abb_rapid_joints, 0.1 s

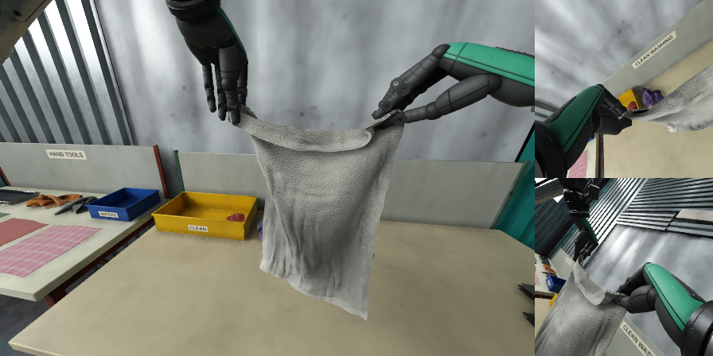R joints 169 77 -133 123 142 -17 -21, 431 -119 1392, 50 64 -58, 36 45 82, 0, tips 15 36 126, 22 51 126, 4 48 126, -12 47 122, -28 49 109. L joints 129 39 -69 99 83 -105 58, 436 114 1394, 16 0 -99, -99 0 -16, 0, tips 15 -38 125, 19 -53 126, 4 -49 126, -12 -47 122, -28 -49 109. Torso joints 305. Base. Head 9 17. Camera 123 14 1400, 92 14 -36, 15 -99 -1
T_ROB_R: MoveAbsJ [168.8,76.6,-133.1,123.3,141.8,-17.2,-20.9], vmax, fine, tool0;
T_ROB_R: g_MoveTo 0.0;
T_ROB_R: Set_thumb [15.5,36.1,125.9];
T_ROB_R: Set_index [21.9,50.9,125.9];
T_ROB_R: Set_middle [4.2,48.0,125.7];
T_ROB_R: Set_ring [-12.2,46.8,121.9];
T_ROB_R: Set_little [-28.0,49.3,109.2];
T_ROB_L: MoveAbsJ [128.6,38.9,-69.3,99.0,83.4,-104.6,57.6], vmax, fine, tool0;
T_ROB_L: g_MoveTo 0.0;
T_ROB_L: Set_thumb [15.2,-38.3,125.4];
T_ROB_L: Set_index [19.1,-53.3,126.4];
T_ROB_L: Set_middle [4.0,-48.9,126.3];
T_ROB_L: Set_ring [-12.1,-47.1,121.5];
T_ROB_L: Set_little [-28.0,-49.1,109.4];
Set_torso [304.8];
Set_base [0.0,0.0,0.0];
Set_head [8.7,17.2];

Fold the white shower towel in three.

T_ROB_R: MoveAbsJ [168.7,79.1,-129.1,124.8,133.4,-21.7,-11.6], vmax, fine, tool0;
T_ROB_R: Set_thumb [17.3,62.7,115.9];
T_ROB_R: Set_index [19.7,37.0,120.4];
T_ROB_R: Set_middle [4.7,42.0,122.6];
T_ROB_R: Set_ring [-12.2,47.3,121.9];
T_ROB_R: Set_little [-27.8,50.0,109.1];
T_ROB_L: MoveAbsJ [133.3,40.0,-72.6,99.4,88.8,-104.8,58.5], vmax, fine, tool0;
T_ROB_L: g_MoveTo 0.1;
T_ROB_L: Set_thumb [17.8,-63.2,115.2];
T_ROB_L: Set_index [19.6,-36.6,119.8];
T_ROB_L: Set_middle [4.8,-41.3,122.1];
T_ROB_L: Set_little [-27.7,-49.4,109.4];
